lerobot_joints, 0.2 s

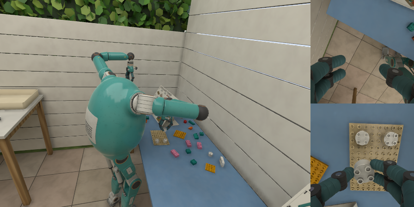R joints 77 52 -81 125 75 -79 -66, 325 -114 107, 0 1 -100, -91 41 0, 23, tips 0 -19 145, 12 20 146, -12 21 147. L joints 81 110 -66 109 -70 92 -70, 338 468 334, 0 0 -100, 0 -100 0, 50, tips 0 34 146, 12 -33 147, -12 -33 147. Torso joints 486. Base. Camera -465 -864 827, 60 68 -42, 78 -62 9
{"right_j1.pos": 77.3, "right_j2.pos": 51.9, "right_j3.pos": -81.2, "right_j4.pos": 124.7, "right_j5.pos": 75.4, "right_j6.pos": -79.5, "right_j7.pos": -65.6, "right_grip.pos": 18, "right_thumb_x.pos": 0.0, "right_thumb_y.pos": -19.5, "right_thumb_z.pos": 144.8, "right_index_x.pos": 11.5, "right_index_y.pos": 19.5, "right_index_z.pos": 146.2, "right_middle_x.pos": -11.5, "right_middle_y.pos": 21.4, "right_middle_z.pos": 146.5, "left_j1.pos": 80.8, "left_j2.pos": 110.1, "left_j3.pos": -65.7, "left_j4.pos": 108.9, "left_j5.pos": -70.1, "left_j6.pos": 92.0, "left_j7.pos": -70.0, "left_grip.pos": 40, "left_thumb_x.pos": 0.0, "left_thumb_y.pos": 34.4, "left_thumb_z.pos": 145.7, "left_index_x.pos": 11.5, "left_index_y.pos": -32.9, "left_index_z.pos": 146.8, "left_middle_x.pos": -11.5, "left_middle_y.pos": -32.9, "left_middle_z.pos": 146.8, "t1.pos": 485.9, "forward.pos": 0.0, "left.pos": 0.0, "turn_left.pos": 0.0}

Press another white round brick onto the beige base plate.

{"right_j1.pos": 77.3, "right_j2.pos": 51.9, "right_j3.pos": -81.2, "right_j4.pos": 124.7, "right_j5.pos": 75.4, "right_j6.pos": -79.5, "right_j7.pos": -65.5, "right_grip.pos": 7, "right_thumb_x.pos": 0.0, "right_thumb_y.pos": -5.7, "right_thumb_z.pos": 139.8, "right_index_x.pos": 11.5, "right_index_y.pos": 10.1, "right_index_z.pos": 143.0, "right_middle_x.pos": -11.5, "right_middle_y.pos": 8.4, "right_middle_z.pos": 142.5, "left_j1.pos": 80.8, "left_j2.pos": 110.1, "left_j3.pos": -65.7, "left_j4.pos": 109.0, "left_j5.pos": -70.1, "left_j6.pos": 92.0, "left_j7.pos": -70.0, "left_grip.pos": 40, "left_thumb_x.pos": 0.0, "left_thumb_y.pos": 33.8, "left_thumb_z.pos": 146.1, "left_index_x.pos": 11.5, "left_index_y.pos": -33.3, "left_index_z.pos": 146.9, "left_middle_x.pos": -11.5, "left_middle_y.pos": -33.3, "left_middle_z.pos": 146.9, "t1.pos": 485.9, "forward.pos": 0.1, "left.pos": -0.1, "turn_left.pos": 0.0}
